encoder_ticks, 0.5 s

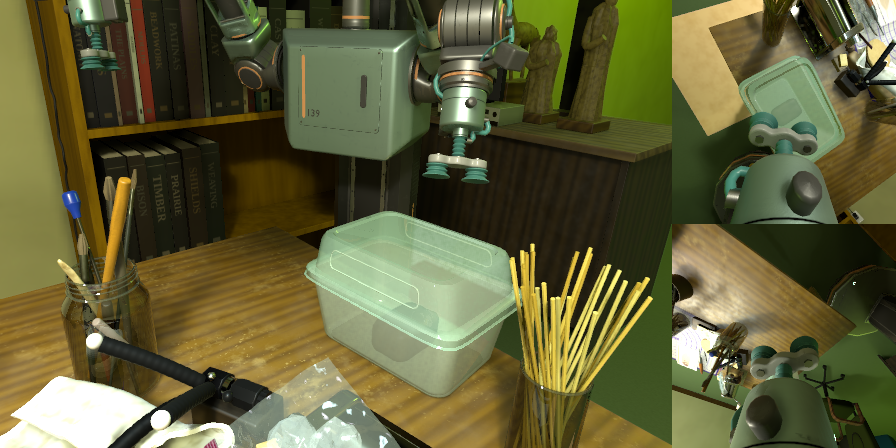R joints 148 3 19 77 13 -67 69, 614 -145 329, 6 16 -99, -92 -38 -12, 40. L joints 147 -15 -40 113 -37 -15 -154, 556 370 226, 42 10 -90, 45 -89 11, 40. Torso joints 552. Camera 1133 497 394, -83 -41 -37, -45 89 2
3727,2087,2269,2924,2195,1291,2835,40,3721,1875,1594,3329,1632,1878,295,40,552

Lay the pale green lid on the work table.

3726,2087,2269,2923,2195,1291,2835,40,3692,1878,1617,3290,1649,1894,344,40,552
